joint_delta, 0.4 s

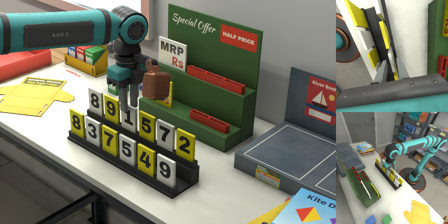R joints 21 0 97 0 82 77, 623 -215 143, 1 0 -100, 99 -14 1, 26. Camera -415 -1052 844, 73 50 -48, 57 -82 1

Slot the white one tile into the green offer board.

R499502497498506501474
